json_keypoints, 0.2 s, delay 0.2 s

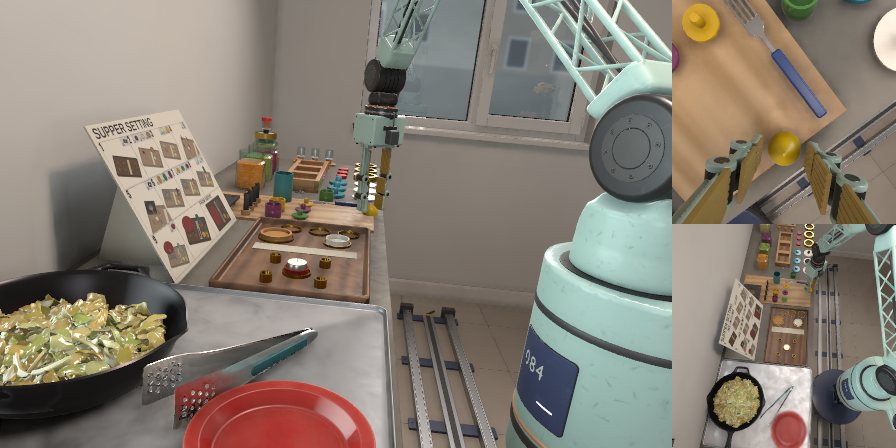R 218 -757 44, 0 0 -100, -86 -51 0, 54. Base. Camera 596 599 385, -20 -94 -28, -98 18 9
{"arm": {"points": [217.6, -757.8, 164.3, 249.4, -738.9, 44.3, 185.8, -776.1, 44.2]}, "base": [0.0, 0.0, 0.000]}

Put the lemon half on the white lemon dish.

{"arm": {"points": [217.6, -757.8, 164.7, 240.8, -744.0, 44.7, 194.4, -771.1, 44.7]}, "base": [0.1, 0.1, 0.000]}
